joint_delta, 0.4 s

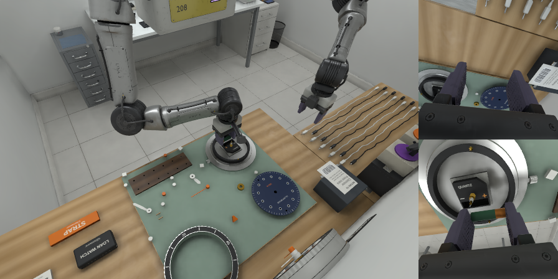R joints 17 17 -60 109 24 -102 64, 316 -35 106, 0 0 -100, 0 -100 0, 48. L joints 71 50 -103 107 69 -68 -22, 451 248 190, 0 0 -100, 100 9 0, 60. Torso joints 567. Base. Camera 736 -409 756, -52 37 -77, 56 83 2

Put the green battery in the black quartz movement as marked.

R489463476432467546501490
